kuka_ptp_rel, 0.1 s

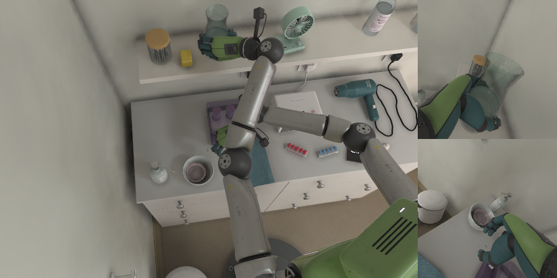R joints 77 5 -89 61 108 -55 -51, 559 139 124, 0 4 -100, -12 99 4, 40, tips 15 20 124, 23 74 126, 7 74 125, -10 40 66, -22 40 59. L joints 86 -5 -47 45 -11 -92 132, 818 112 473, 86 1 -52, 1 -100 -1, 70, tips 17 -4 124, 21 -88 124, 4 -90 126, -13 -93 122, -28 -91 109. Camera 134 346 1272, 39 -12 -91, -29 -96 1

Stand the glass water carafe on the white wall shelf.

R: GRIP(39.6)
L: PTP_REL {A1 0.14, A2 0.19, A3 -1.00, A4 -0.19, A5 0.89, A6 0.14, A7 0.58}
L: GRIP(55.4)
